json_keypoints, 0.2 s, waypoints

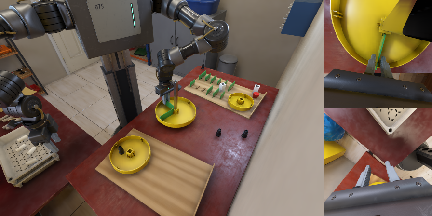R 382 -423 150, 0 0 -100, -97 22 0, 42. L 300 142 60, -1 0 -100, 15 -99 0, 16. Base. Camera 938 -217 679, -65 34 -68, 50 87 -5
{"right": {"points": [382.0, -423.3, 270.0, 412.5, -430.0, 150.1, 352.4, -416.2, 149.9]}, "left": {"points": [300.5, 141.9, 179.5, 302.6, 124.2, 59.5, 297.2, 159.5, 59.5]}, "base": [0.0, 0.0, 0.000]}

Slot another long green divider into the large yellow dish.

{"right": {"points": [382.0, -423.3, 270.1, 412.4, -429.9, 150.2, 352.3, -416.2, 150.0]}, "left": {"points": [300.5, 142.2, 189.9, 302.6, 124.5, 69.9, 297.1, 159.8, 69.9]}, "base": [-0.1, 0.0, 0.000]}
